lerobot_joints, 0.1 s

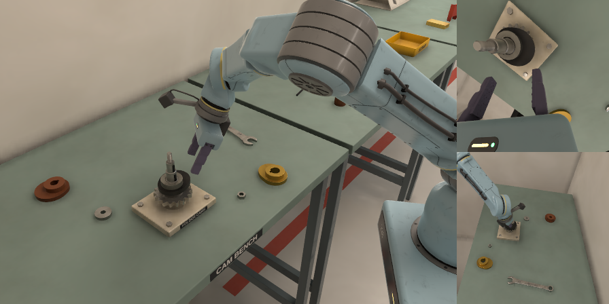R joints -29 51 -66 111 65 73 63, 592 -82 118, 38 18 -91, 33 -94 -5, 60. Torso joints 535. Camera 394 638 639, 14 -80 -58, -99 -17 0
{"j1.pos": -29.0, "j2.pos": 50.9, "j3.pos": -66.2, "j4.pos": 110.7, "j5.pos": 64.6, "j6.pos": 72.6, "j7.pos": 63.4, "grip.pos": 84, "t1.pos": 534.5}

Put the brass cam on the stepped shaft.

{"j1.pos": -31.7, "j2.pos": 51.5, "j3.pos": -72.9, "j4.pos": 118.2, "j5.pos": 63.9, "j6.pos": 71.3, "j7.pos": 72.3, "grip.pos": 84, "t1.pos": 534.0}
